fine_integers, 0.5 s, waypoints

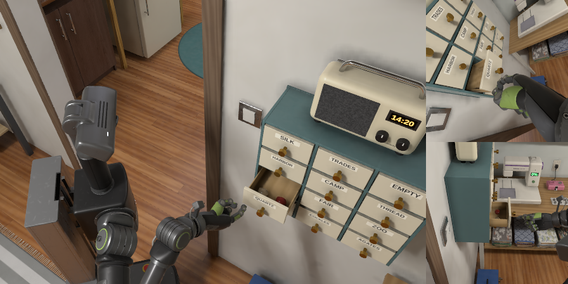R 395 -133 1213, 43 89 -14, 70 -43 -57, 0, tips 33 71 87, 30 104 107, 6 47 62, -12 43 57, -27 42 53. Camera 231 -681 2103, 15 65 -75, 98 -22 0
39463,-13313,121289,-17696,-4536,-10234,0,3319,7076,8716,3019,10401,10688,579,4690,6192,-1192,4337,5717,-2662,4242,5348

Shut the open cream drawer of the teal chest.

39532,-13131,121401,-17699,-4543,-10238,0,3311,7102,8714,3015,10382,10695,579,4653,6186,-1204,4341,5796,-2660,4243,5340
